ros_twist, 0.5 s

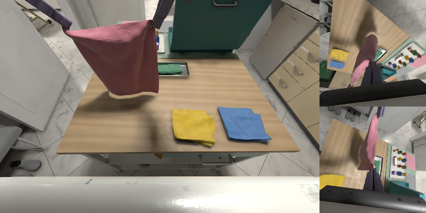R 545 7 1166, 37 37 -85, 92 0 40, 2. L 544 277 1165, 32 -44 -84, 77 64 -4, 3. Base. Head 0 55. Camera 142 0 1309, 57 0 -82, 0 -100 0

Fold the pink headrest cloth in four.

right_twist: {linear: {x: 0.000, y: -0.001, z: 0.002}, angular: {x: 0.00, y: 0.00, z: 0.00}}
right_gripper: {position: 0.005}
left_twist: {linear: {x: 0.000, y: 0.007, z: 0.003}, angular: {x: -0.12, y: 0.14, z: 0.17}}
left_gripper: {position: 0.006}
cmd_vel: {linear: {x: 0.000, y: 0.000}, angular: {z: 0.000}}
head: {pan: 0.00, tilt: 0.00}
